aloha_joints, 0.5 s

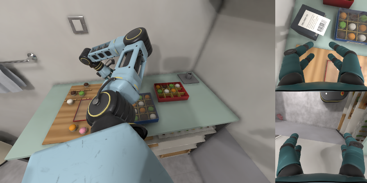R joints 112 46 -97 96 -74 98 139, 484 -204 244, 0 0 -100, 0 100 0, 112, tips 19 -66 131, 19 66 131, -19 66 131, -19 -66 131. L joints 116 46 89 99 92 98 122, 132 642 134, 55 -3 -84, -6 -100 0, 38, tips 19 27 131, 19 -27 131, -19 -27 131, -19 27 131. Torso joints 675. Base. Head 70 44. Camera 81 78 559, 25 67 -70, 94 -35 0
[2.026, 0.805, 1.557, 1.735, 1.612, 1.705, 2.122, 0.34, 0.019, 0.027, 0.131, 0.019, -0.027, 0.131, -0.019, -0.027, 0.131, -0.019, 0.027, 0.131, 1.948, 0.811, -1.687, 1.670, -1.295, 1.703, 2.434, 1.00, 0.019, -0.066, 0.131, 0.019, 0.066, 0.131, -0.019, 0.066, 0.131, -0.019, -0.066, 0.131, 0.675, 0.000, 0.000, 0.000, 1.215, 0.771]

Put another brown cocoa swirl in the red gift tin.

[2.069, 1.290, 1.328, 1.422, 1.805, 1.766, 2.345, 0.34, 0.019, 0.027, 0.131, 0.019, -0.027, 0.131, -0.019, -0.027, 0.131, -0.019, 0.027, 0.131, 1.948, 0.810, -1.687, 1.668, -1.297, 1.702, 2.433, 1.00, 0.019, -0.066, 0.131, 0.019, 0.066, 0.131, -0.019, 0.066, 0.131, -0.019, -0.066, 0.131, 0.675, 0.000, 0.000, 0.000, 1.212, 0.771]
